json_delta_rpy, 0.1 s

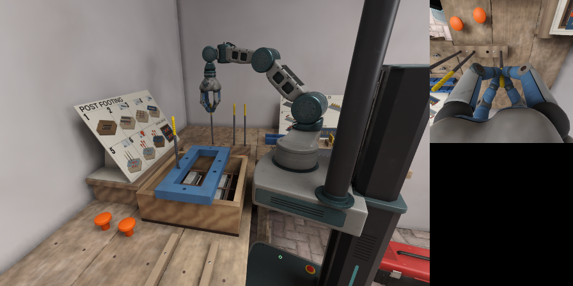R 511 -194 258, 0 0 -100, 88 -48 0, 2, tips 0 -12 156, 14 0 157, 0 9 157, -8 0 157. Base. Camera 3 673 470, 46 -81 -37, -87 -48 -3

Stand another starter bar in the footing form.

{"arm": {"position": {"x": 0.1, "y": 0.0, "z": 3.2}, "grip": 0.00, "thumb": {"thumb_x": 0.0, "thumb_y": 0.9, "thumb_z": -0.6}, "index": {"index_x": -1.0, "index_y": 0.0, "index_z": -1.0}, "middle": {"middle_x": 0.0, "middle_y": -0.7, "middle_z": -1.1}, "ring": {"ring_x": 0.6, "ring_y": 0.0, "ring_z": -1.1}}}
